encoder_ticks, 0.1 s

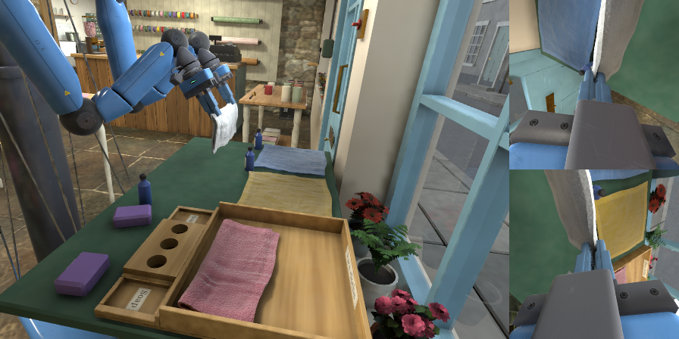R joints -49 15 116 -25 -108 -53, 455 79 977, 53 0 -85, 85 0 53, 9. L joints 13 -2 139 8 -105 -100, 458 277 976, 52 0 -85, -85 1 -52, 5. Torso joints 663. Base. Camera 704 -777 1189, -12 91 -40, 99 16 6
1492,2217,3373,1768,824,1441,9,2201,2021,3626,2134,849,908,5,663,0,0,2048

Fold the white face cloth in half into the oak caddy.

1517,2196,3408,1764,830,1415,7,2151,2020,3634,2112,862,946,5,663,0,0,2048
